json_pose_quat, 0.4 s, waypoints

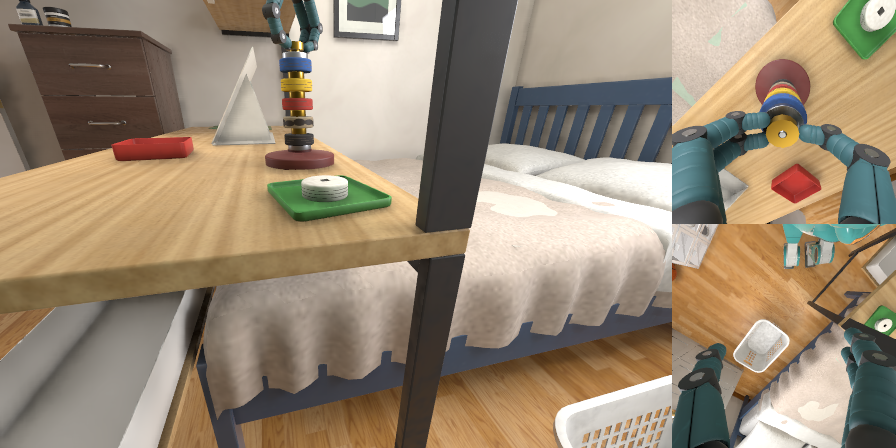R 335 -161 363, 0 0 -100, 0 100 0, 126, tips 0 -75 146, 12 74 147, -12 74 147. L 602 434 199, -1 1 -100, -99 -11 1, 27, tips 0 23 129, 12 -22 131, -12 -22 130. Base. Head 34 23. Camera 167 52 107, 76 52 -39, 56 -83 0
{"right": {"position": [0.335, -0.161, 0.363], "rotation": [0.000, 0.000, -1.000, 0.000], "gripper": 0.126, "thumb": [0.000, -0.075, 0.146], "index": [0.012, 0.074, 0.147], "middle": [-0.012, 0.074, 0.147]}, "left": {"position": [0.602, 0.434, 0.199], "rotation": [0.000, 0.745, -0.667, -0.006], "gripper": 0.027, "thumb": [0.000, 0.023, 0.129], "index": [0.012, -0.022, 0.131], "middle": [-0.012, -0.022, 0.130]}, "base": [0.000, 0.000, 0.000], "head": [0.594, 0.398]}

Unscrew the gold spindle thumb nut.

{"left": {"position": [0.602, 0.433, 0.199], "rotation": [-0.002, 0.933, -0.361, -0.004], "gripper": 0.018, "thumb": [0.000, 0.016, 0.126], "index": [0.012, -0.014, 0.128], "middle": [-0.012, -0.015, 0.128]}, "head": [0.592, 0.397]}
